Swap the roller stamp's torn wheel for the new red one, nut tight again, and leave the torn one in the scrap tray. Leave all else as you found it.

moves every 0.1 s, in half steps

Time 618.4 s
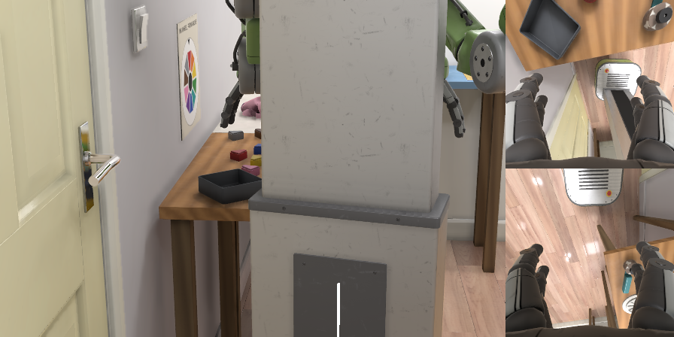C516 R579594645500600500406500534126t518426647i518574647m482574647r482426647e597552573 L502599681500600500594500466126t518574647i518426647m482426647r482574647e504557607

R501500497 L501498497
hold
Re500498500 Le501512504
L500500500
L500500500
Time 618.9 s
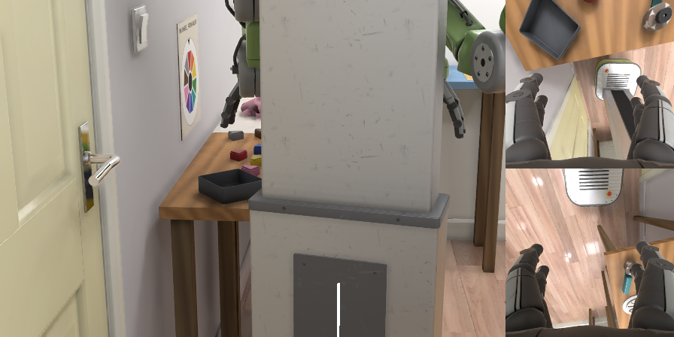C516 R579594645500600500406500534126t518426647i518574647m482574647r482426647e597552573 L502599681500600500594500466126t518574647i518426647m482426647r482574647e504559607

hold
hold
R500498500 B501499502
B504496509
B509490522
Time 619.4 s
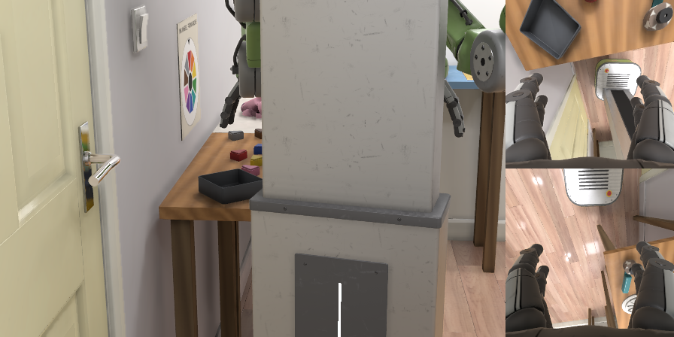C516 R578594646500600500406500533126t518426647i518574647m482574647r482426647e598552574 L501599681500600500594500467126t518574647i518426647m482426647r482574647e504559607

B515483537
B521477549
B526473559
R507502503 B529470568
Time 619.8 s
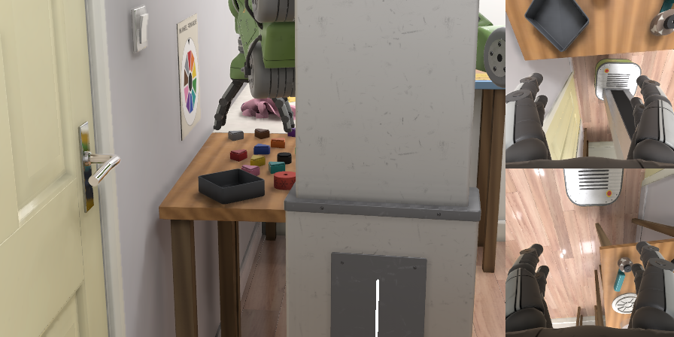C516 R579594654500600500402500520126t518426647i518574647m482574647r482426647e609552587 L498599679500600500598500480126t518574647i518426647m482426647r482574647e511559607

B531468574
B533467576
B533467575
B531469572
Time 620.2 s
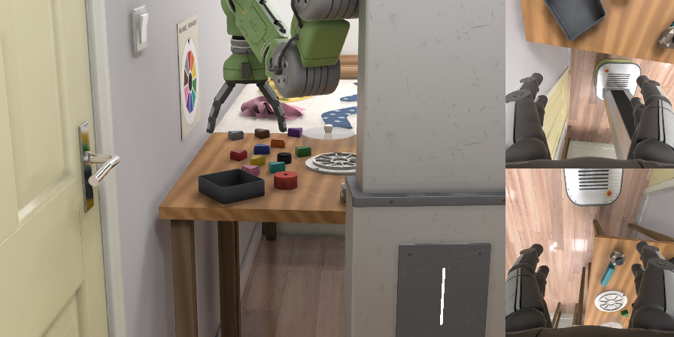C516 R578594670500600500400500498126t518426647i518574647m482574647r482426647e622552610 L494599676500600500600500502126t518574647i518426647m482426647r482574647e522559608

B528472566
B525475557
B520479546
B514485534
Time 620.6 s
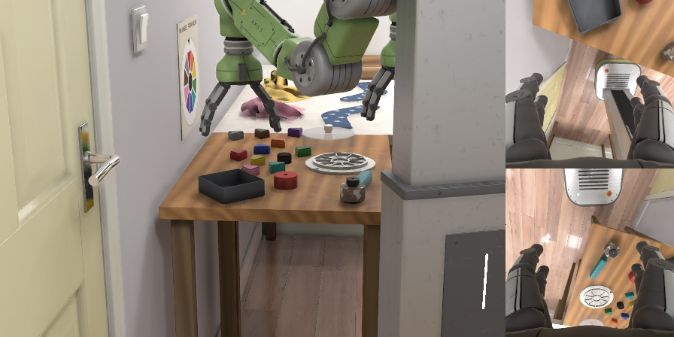C516 R576594681500600500402500482126t518426647i518574647m482574647r482426647e628552629 L491599673500600500598500518126t518574647i518426647m482426647r482574647e530559610

B507491520
hold
hold
hold
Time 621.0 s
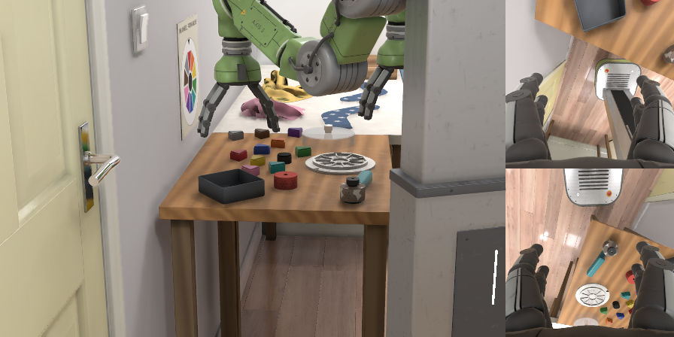C516 R574594683500600500403500477126t518426647i518574647m482574647r482426647e629552633 L490599671500600500597500523126t518574647i518426647m482426647r482574647e532559610

hold
hold
hold
hold
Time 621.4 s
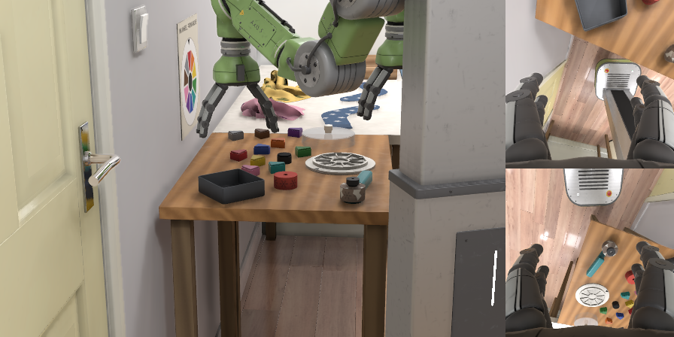C516 R574594683500600500403500477126t518426647i518574647m482574647r482426647e629552633 L490599671500600500597500523126t518574647i518426647m482426647r482574647e532559611

hold
hold
R497508507498478501500t500502500i500499500m500499500r500501500 L510504501500522500500t500498500i500502500m500502500r500498500
R493520522497454502500t500507500i500493500m500493500r500507500 L523508506500548500500t500493500i500507500m500507500r500493500e504498492
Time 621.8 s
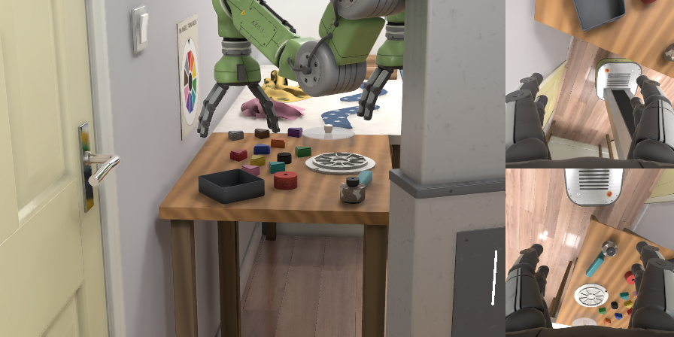C516 R574594683500600500403500475126t518426647i518574647m482574647r482426647e628552634 L490599672500600500598500521126t518574647i518426647m482426647r482574647e532559611

R490532538495428503500t500512500i500488500m500488500r500512500e486516512 L532512512500572500500t500488500i500512500m500512500r500488500e505498489
R487542549496412505500t500511500i500489500m500489500r500511500 L536516514500588500500t500489500i500511500m500511500r500489500
R486544555494404506500t500508499i500490499m500490499r500510499 L539516515500596500500t500492500i500511500m500511500r500489500
R486544555496400508500t500506500i500489500m500489500r500511500 L539516515500596500500t500494500i500511500m500511500r500489500
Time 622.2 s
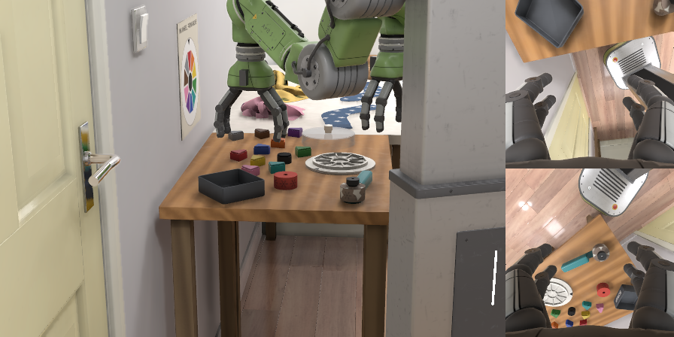C516 R571603693498600494437495422103t518440647i518560647m482560647r482440647e622557641 L498603675499600500591501458104t518560647i518440647m482440647r482560647e532561609

R485544553497400509500t500505500i500489500m500489500r500511500 L538516513501596497500t500495500i500511500m500511500r500489500
R486546551496402512500t500506500i500488500m500488500r500512500 L538514513501598497500t500495500i500511500m500511500r500489500
R486544551497402514500t500507500i500489500m500489500r500511500e485512524 L539514512500598500500t500493500i500511500m500511500r500489500e497522499
R486544551498402516500t500508500i500489500m500489500r500511500 L539514512500596500500t500492500i500511500m500511500r500489500
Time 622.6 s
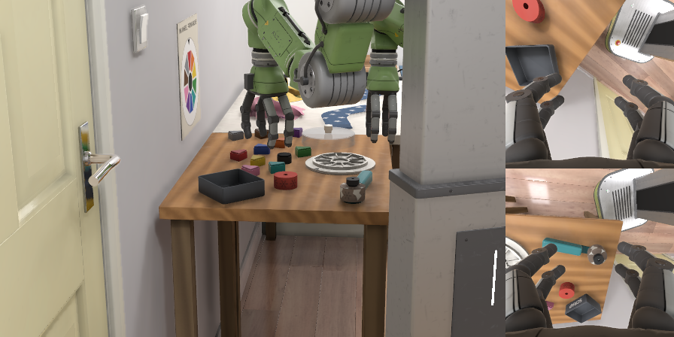C516 R568613705496599489506489401082t518448647i518546647m482546647r482454647e615561650 L506606678499600500540500408083t518553647i518454647m482454647r482546647e532564608

R487544552498402516500t500508500i500488500m500488500r500512500 L539516512500596500500t500491500i500512500m500512500r500488500
R485544553500402517500t500509500i500490500m500490500r500510500 L538516513499596498500t500491500i500512500m500512500r500488500
R485546553501402519500t500509500i500495500m500495500r500505500 L539516515499598498500t500491500i500512500m500512500r500488500
R486544551502406521500t500509500i500496500m500496500r500504500 L538514513502598499500t500492500i500505500m500505500r500495500
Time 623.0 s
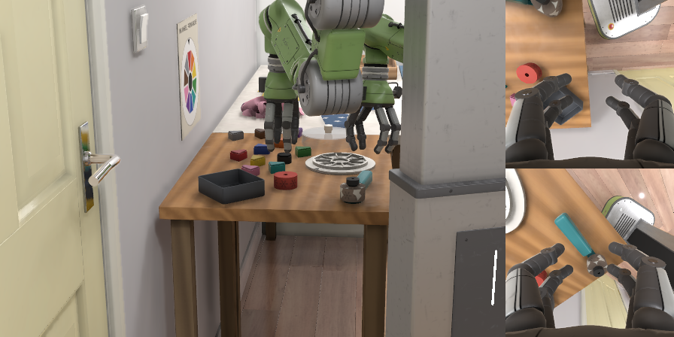C516 R565622714495598483565491424061t518457647i518535647m482535647r482465647e609563662 L513609680499600500479499402060t518543647i518466647m482466647r482534647e531568609

R489536541502424518500t500503500i500494499m500494499r500506499 L539514512502598499500t500489500i500506500m500506500r500494500
R493524529502448513500t500514498i500476494m500476494r500524494 L539514512499596498500t500488500
R497512514502472506500t500504500i500501500m500501500r500499500 L539514512500596500500t500496499i500508498m500508498r500492498
Rt500502500i500506501m500506501r500494501 L539516512500596500500t500485496i500524492m500524492r500476492
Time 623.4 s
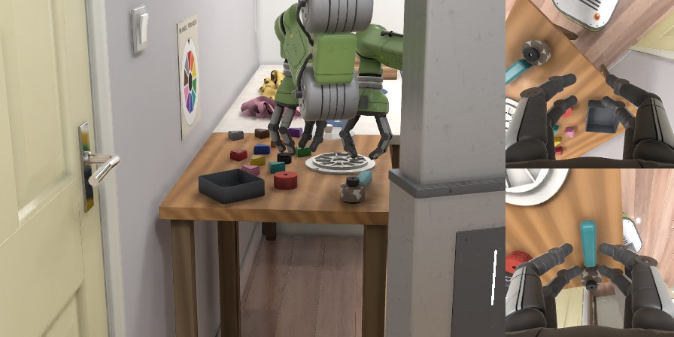C516 R562629723493598480593499464036t518469646i518521644m482521644r482479644e606562669 L521612684500600500420499440040t518530647i518473647m482473647r482527647e531570610

L539516512500598500500t500497499i500503499m500503499r500497499
Ri500505501 L538514513501598497500t500487497i500512496m500512496r500488496
Rm500502500 L538514513501596497500t500504502i500487504m500487504r500513504
Ri500501500r500499500 L538514513500596500500
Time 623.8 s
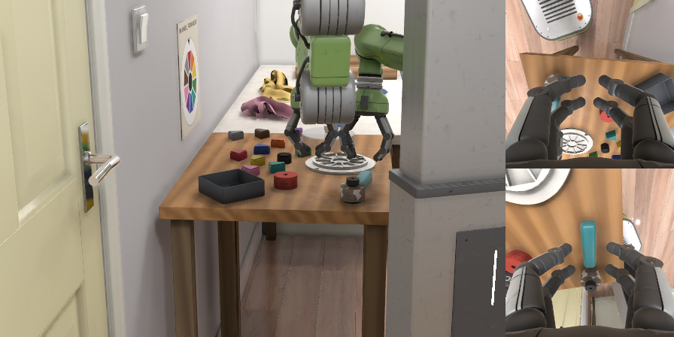C516 R562629723493598480594500466048t518468646i518532647m482531646r482469646e606562669 L530616687500600500401500517018t518519645i518486643m482486643r482514643e531572612

L539514512500598500500
L539514512502598499500
L538514513502596499500
L538516513500598500500
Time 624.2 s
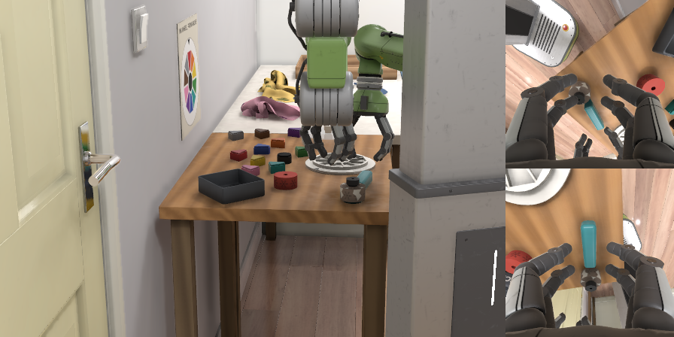C516 R562629723493598480594500465048t518468646i518532647m482532646r482468646e606562669 L539620690500600500437500577036t518526647i518474647m482474647r482526647e531574615

L539516512500598500500
L539514512502596499500
L538514513502596499500
L538514513500592500500
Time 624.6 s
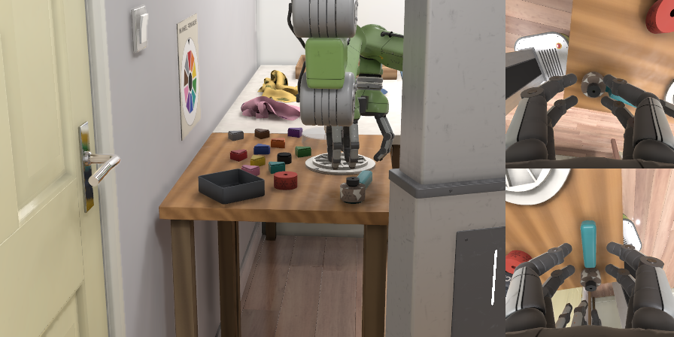C516 R562629723493598480594500465048t518468646i518532647m482532646r482468646e606562669 L547623693500600500503500600036t518526647i518474647m482474647r482526647e532575619

L534512511500574500500
L527510508502550499500
L515506504502526499500
hold
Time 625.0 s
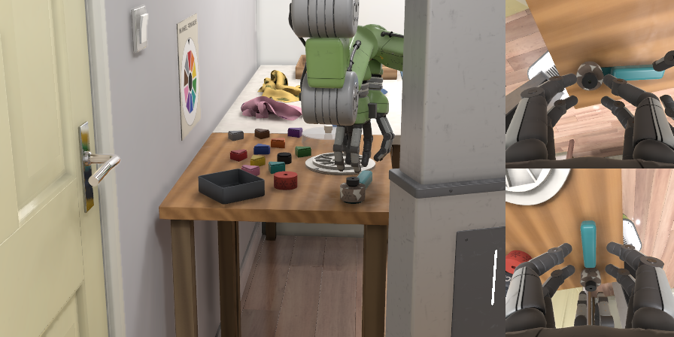C516 R563629723493598480594500465048t518468646i518532647m482532646r482468646e606562669 L552626695500600500542500591036t518526647i518474647m482474647r482526647e533575621

L501498497
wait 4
L501498497
R501498497
hold
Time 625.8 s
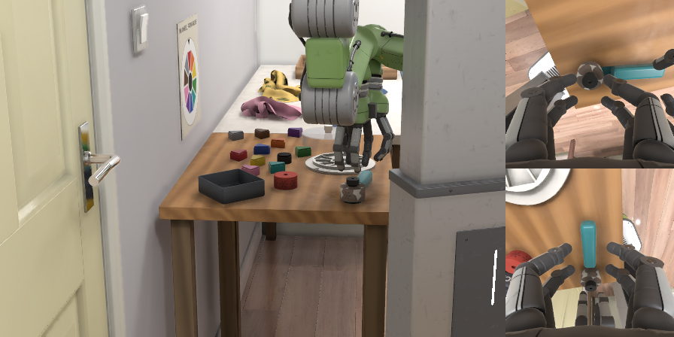C516 R563629723493598480594500465048t518468646i518532647m482532646r482468646e606562669 L552626695500600500542500591036t518526647i518474647m482474647r482526647e533575621

L501500497
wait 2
Re498508504
hold
Re499516503 L501498497e501510504
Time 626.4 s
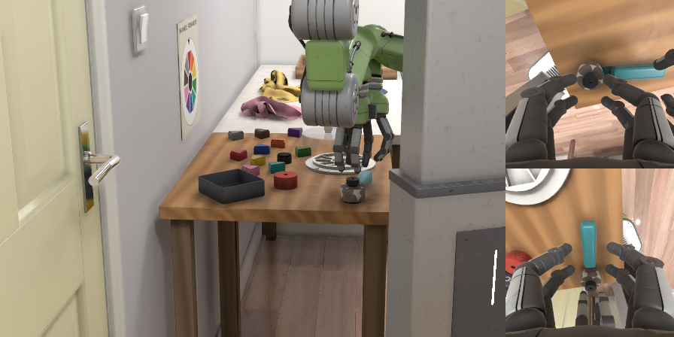C516 R563629723493598480594500465048t518468646i518532647m482532646r482468646e606564669 L552626695500600500542500591036t518526647i518474647m482474647r482526647e533576621

Re499518503 L502496499e502514506
R501498497e498520504 Le502520506
Re498518504 Le501522509
Re498520504 Le501522509
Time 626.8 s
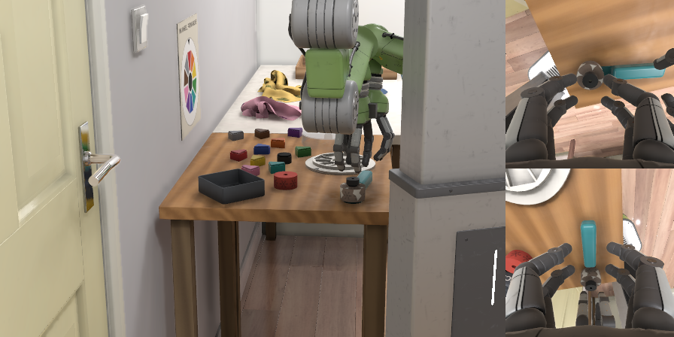C516 R562629723493598480594500465048t518468646i518532647m482532646r482468646e606568669 L552626695500600501542500591036t518526647i518474647m482474647r482526647e533580622

Re498522504 Le501524509
Re498520504 Le502524511
Re497522507 Le502524511
Re497520507 Le502520511
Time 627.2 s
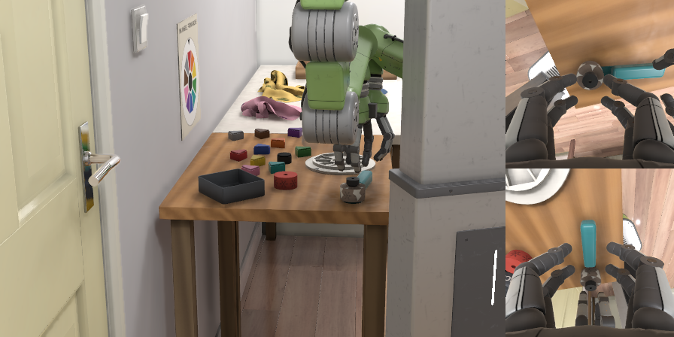C516 R563629723493598480594500465048t518468646i518532647m482532646r482468646e606573669 L553626695500600500542500591036t518526647i518474647m482474647r482526647e533585623

Re497516507 Le501516509
Re496510505 Le501512509
Re496508505 Le500510507
R501500497e498506504 Le502508506
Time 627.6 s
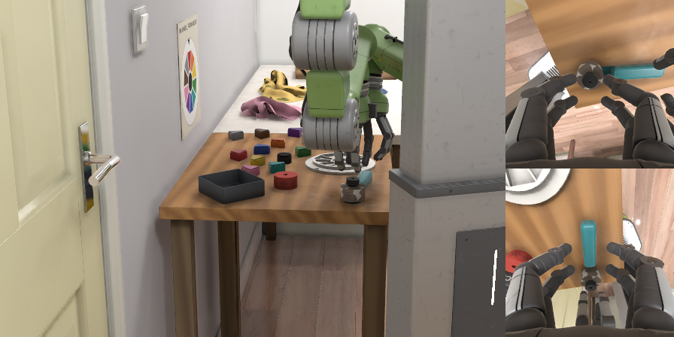C516 R562629723493598480594500465048t518468646i518532647m482532646r482468646e606576669 L552626695500600500542500591036t518526647i518474647m482474647r482526647e534588624

Re498506504 Le501506504
Re498504504 Le501504504
Re498502504 Le501504504
Re498502504 Le501504504
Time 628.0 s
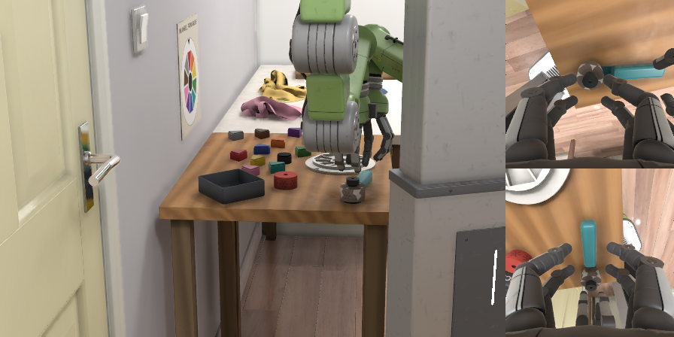C516 R562629723493598480594500465048t518468646i518532647m482532646r482468646e606577669 L552626695500600500542500591036t518526647i518474647m482474647r482526647e534589625

hold
L499500498
hold
R502502499t500502500i500498500m500498500r500502500 Lt500498500i500503500m500503500r500497500
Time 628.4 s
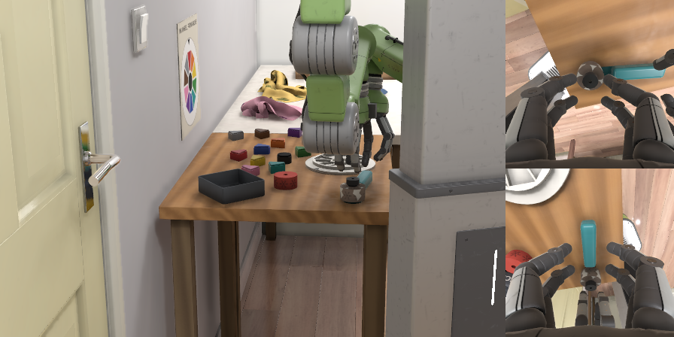C516 R562629723493598480594500465048t518468646i518532647m482532646r482468646e606577669 L552626695500600500542500591036t518526647i518474647m482474647r482526647e534589625

R500514500t500505499i500492499m500492499r500508499 L502504499500506500500t500497499i500505499m500505499r500495499
R499530498t500501500i500499500m500499500r500501500 L500508500500514500500t500486495i500520493m500520493r500480493
R499548498t500500501 L500512500500524500500t500496500i500503500m500503500r500497500
R499558498t500501501i500499501m500499501r500501501 L499514498500530500500t500490498i500514496m500514496r500486496
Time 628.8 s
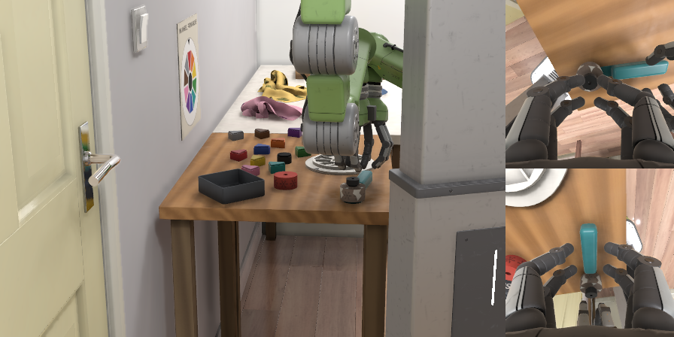C516 R562635723493598480594499466043t518470646i518529646m482529646r482471646e606578669 L552627695500600500551500586014t518516644i518486643m482486643r482514643e534590625

R502548499t500505500i500496500m500496500r500504500 L501514497500534500500t500504502i500493503m500493503r500507503
R501532497t500506500i500495500 L500512500500534500500
R501514497t500506500i500495500m500495500r500505500 L502512499500534500500
R501504497t500505500i500495500m500496500r500505500 L501512497500532500500t500502501
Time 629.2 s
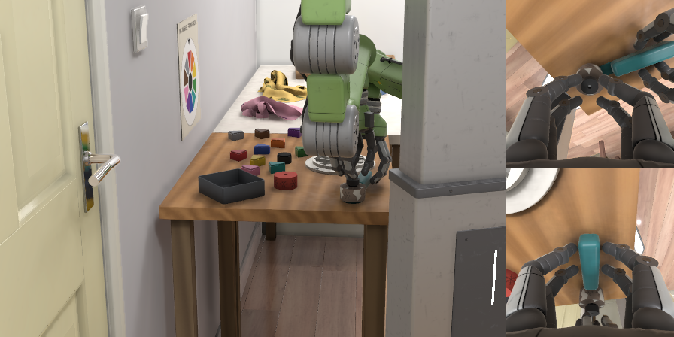C516 R562643723493598480594499466034t518475647i518525647m482526646r482475646e606580669 L552630696500600500568500573022t518519646i518482646m482482646r482518646e534591624

Rt500505500i500495500m500496500 L501514497500524500500
Rt500505500i500495500m500495500r500505500 L500514500502514499500t500499500i500502500m500502500r500498500
Rt500505500i500495500r500504500 L500516500t500495500i500504500m500504500r500496500
Rt500500499i500500499m500501500r500505500 L499516498i500504500m500504500r500496500
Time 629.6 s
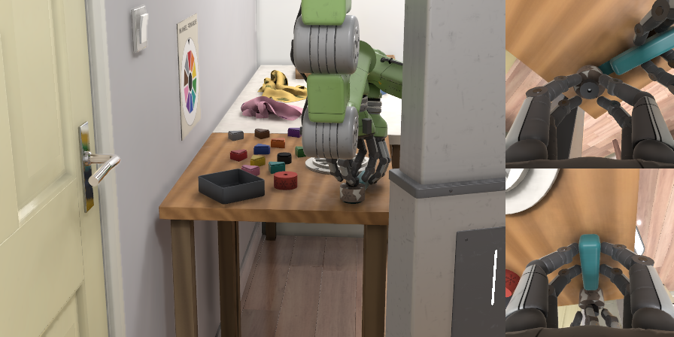C516 R562643723493598480594500465025t518480647i518521647m482521647r482480647e606580669 L552634696500600500579500561021t518519646i518481646m482481646r482519646e533591623

R501500497t500507497i500490496m500491497r500508497 Lt500496500i500504500m500504500r500496500
Rt500521490i500471486m500471487r500527487 L501502497t500496500i500504500m500504500r500496500
Rt500532483i500456473m500456474r500542474 Lt500496500i500504500m500504500r500496500
Rt500535480i500452468m500453469r500545469 L502500499500498500500t500496500i500504500m500504500r500495500
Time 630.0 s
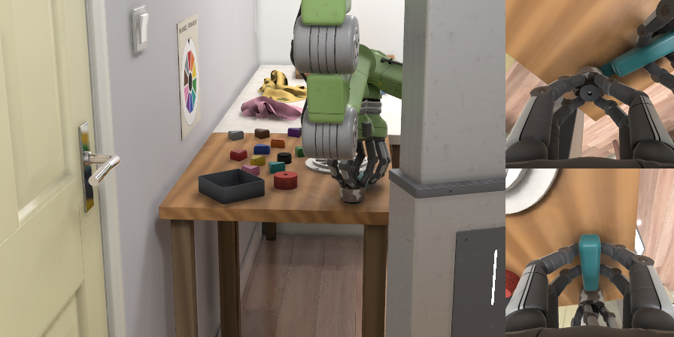C516 R562643723493598480594500465021t518482646i518520646m482520646r482482646e606580669 L552635696500600500579500562012t518514646i518485646m482485646r482514646e533591623

L501500497500478500500t500496500i500505500m500505500r500495500
L501498497500452500500t500496500i500505500m500505500r500495500
Ri500453469 L501498497500424500500t500496500i500499500m500505500r500501500
L501500497500400500500t500495498i500507497m500508497r500493497
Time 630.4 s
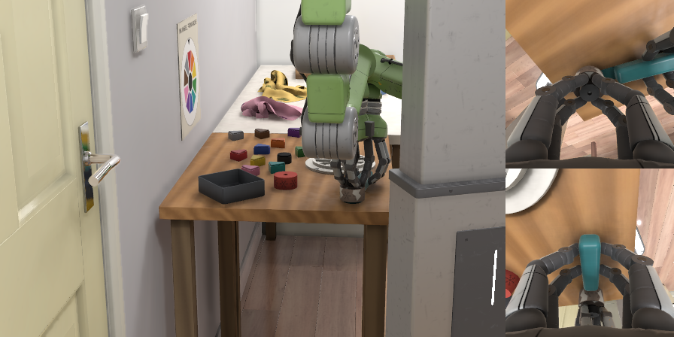C516 R562643723493598480594500466020t518483646i518519646m482519646r482482645e606580669 L552635695500600500555500584004t518510647i518490647m482489647r482510647e533591623

L501500497500390500500t500482490i500525486m500527485r500475486
L501498497498386501500t500470480i500540471m500541469r500460471
R502498499 L502498499498386501500t500468477i500541467m500543464r500459466
R502498499500500500500 L500498500500386500500i500538468r500461468
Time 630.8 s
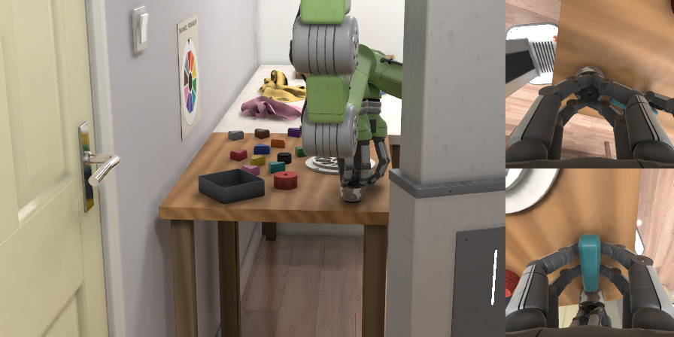C516 R562643723493598480594500466020t518482646i518519646m482519646r482482645e606580669 L552635695500600500477500597000t519506645i518499643m482494645r482501643e533590623

L499498498500384500500i500536470m500542466r500464470
L499496498500386500500
L501498497500386500500t499502502i500494504m500499502r500505504e501500502
L502498499501386502500t499499502i500497504m500497502r500503504
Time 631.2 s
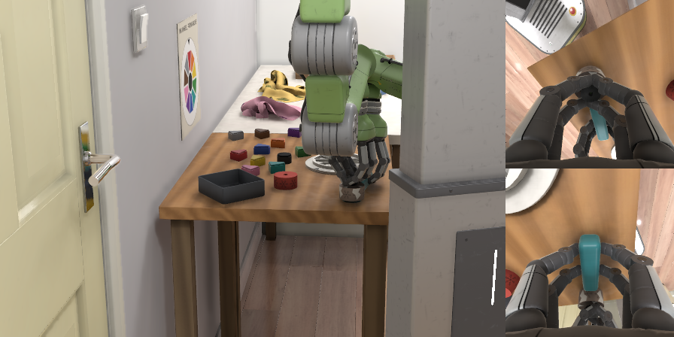C516 R562643723493598480594500466020t518482646i518519646m482519646r482482646e606580669 L552635695500600500412500548000t520507645i518498643m482494645r482502644e533590623

L501498497500386500500t499498501
L501498497500384500500t499492495i500509495m500512494r500490495
L499500498500384500500t499479487i500528482m500531481r500472482
L502500499500386500500t499469477i500541466m500544465r500460466e499500503
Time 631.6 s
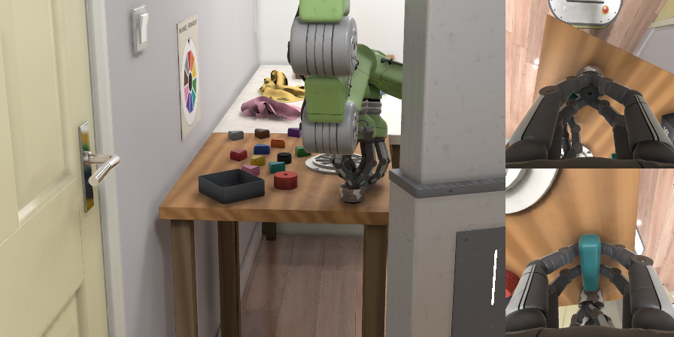C516 R562643723493598480594500466020t518482646i518519646m482519646r482482645e606580669 L552635695500600500406500466000t519507646i518496645m482494646r482502645e533588622

L501498497500388500500t499468476i500541464m500543464r500460465
L501498497500388500500t499469478i500539466m500543464r500460465
L501498497500386500500r500461466
L501498497500386500500
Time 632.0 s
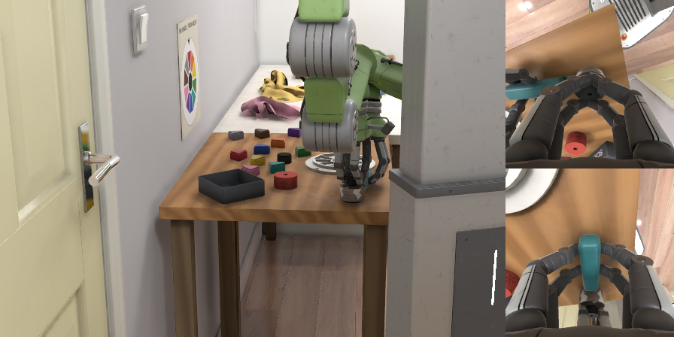C516 R562643723493598480594500466020t518482646i518519646m482519646r482482645e606581669 L552635695500600500462500408000t520506645i518498644m482494645r482501644e533588622

Re499496503 L501498497500386500500e501498502
L501498497500386500500
L500498500500386500500
L499498498500386500500
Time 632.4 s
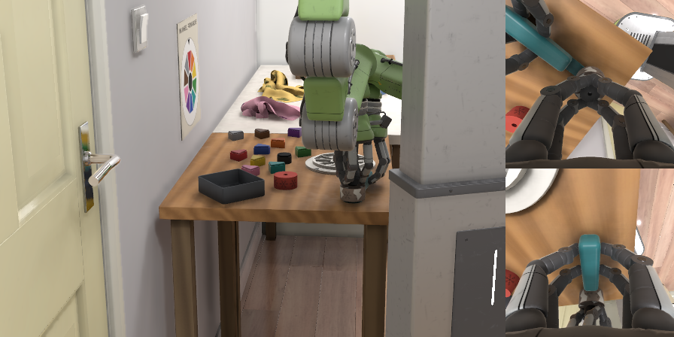C516 R562643723493598480594500466020t518482646i518519646m482519646r482482645e606580669 L552635695500600500533500406000t520505645i518498644m482494645r482501644e533586622

L501496497500386500500
L501498497501386502500i500539467
L501498497501386502500t498477485i500530478m500534475r500471478
L502498499500392500500t499496496i500506495m500510493r500495495
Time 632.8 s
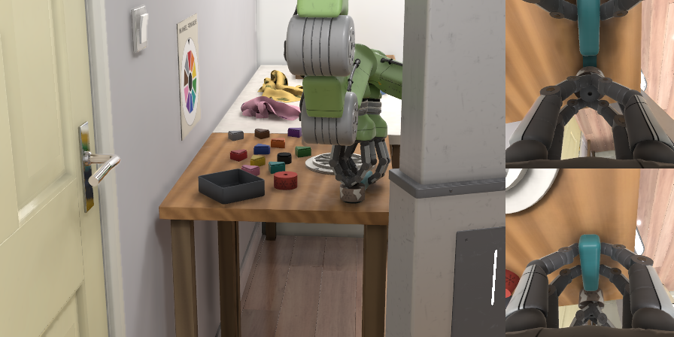C516 R562643723493598480594500466020t518482646i518519646m482519646r482482645e606580669 L552635695500600500596500471000t520506646i518498644m482494646r482501644e533584622

L502498499502428499500t499512500i500484502m500488500r500517502
L502496499502470499500t499515502i500479503m500483502r500521503
L501498497t499516502i500477503m500482502r500522503
Lt499507501i500485502m500487502r500513502
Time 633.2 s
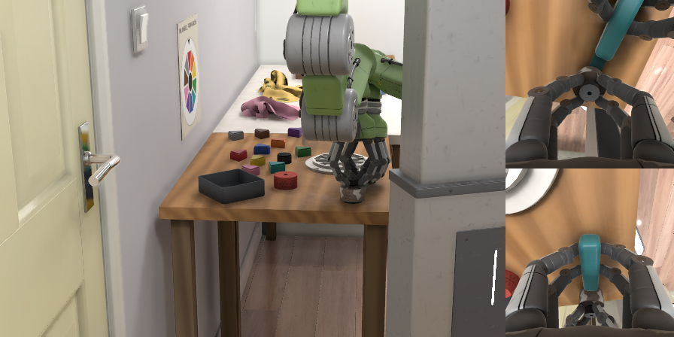C516 R562643723493598480594500466020t518482646i518519646m482519646r482482645e606580669 L552635695500600500600500504024t519520647i518480646m482481646r482520646e533583621

Lt500501500i500497501m500497501r500503501
Lt500499500i500502500m500501500r500498500
Li500504500m500503500
hold
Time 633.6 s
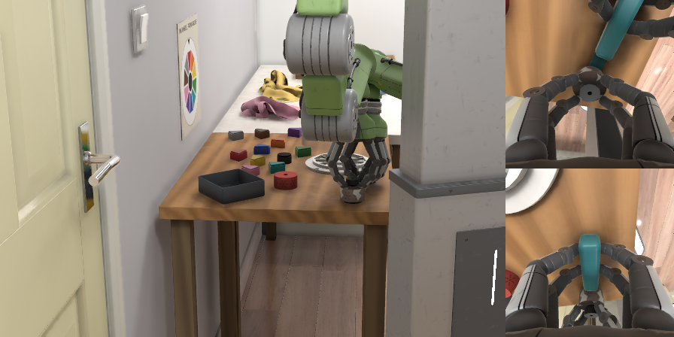C516 R562643723493598480594500466020t518482646i518519646m482519646r482482645e606580669 L552635695500600500600500504028t519522647i518478647m482478647r482522647e533583621

hold
L502498499500546500500
L502498499500594500500
L502498499500614500500
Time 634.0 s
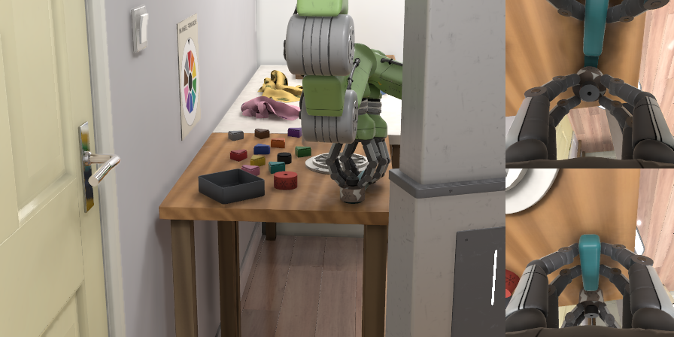C516 R562643723493598480594500466020t518482646i518519646m482519646r482482645e606580669 L552635696500600500592500461027t519522647i518478647m482479647r482522647e533583622

L501498497500614500500
L499498498500612500500
L499498498500612500500
Re499496503 L501500497500614500500e501516504
